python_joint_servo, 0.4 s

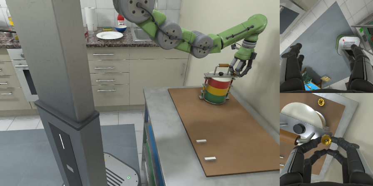R joints 37 49 9 50 127 139 122, 556 -548 187, 0 0 -100, 85 -53 0, 21, tips 18 -19 146, 18 18 146, -18 7 142, -18 -6 142. L joints 49 -28 87 59 72 -161 113, 325 477 195, 0 0 -100, 0 -100 0, 126, tips 18 74 147, 18 -74 147, -18 -74 147, -18 74 147. Torso joints 816. Base. Camera -460 -579 629, 70 44 -56, 55 -83 3
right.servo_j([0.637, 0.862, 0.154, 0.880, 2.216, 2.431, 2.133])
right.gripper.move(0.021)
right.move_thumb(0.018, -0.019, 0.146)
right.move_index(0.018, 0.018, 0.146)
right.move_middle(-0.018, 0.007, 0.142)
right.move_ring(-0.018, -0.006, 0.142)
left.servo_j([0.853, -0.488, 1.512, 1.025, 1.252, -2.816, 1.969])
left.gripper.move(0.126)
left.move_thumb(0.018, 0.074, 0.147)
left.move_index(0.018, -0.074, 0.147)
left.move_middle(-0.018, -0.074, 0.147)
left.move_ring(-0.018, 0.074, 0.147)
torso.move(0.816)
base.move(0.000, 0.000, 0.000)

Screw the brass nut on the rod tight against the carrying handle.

right.servo_j([0.638, 0.872, 0.157, 0.861, 2.222, 2.421, 2.050])
right.gripper.move(0.022)
right.move_thumb(0.018, -0.020, 0.146)
right.move_index(0.018, 0.020, 0.146)
right.move_middle(-0.018, 0.008, 0.142)
right.move_ring(-0.018, -0.007, 0.142)
